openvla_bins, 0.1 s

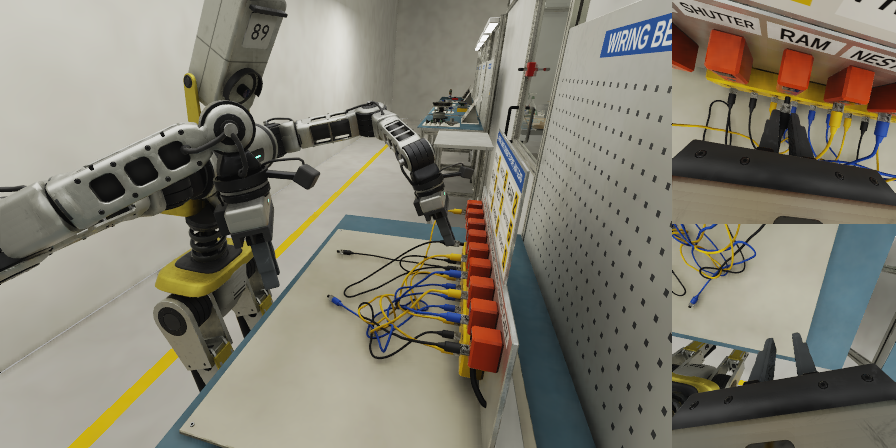R -93 71 531, 19 90 39, 13 37 -92, 24. L 263 34 866, 40 89 22, -31 36 -88, 13. Base. Camera 530, 0 -92 -38

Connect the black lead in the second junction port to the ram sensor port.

128 128 128 128 128 128 56 131 128 127 128 128 128 1 128 128 128
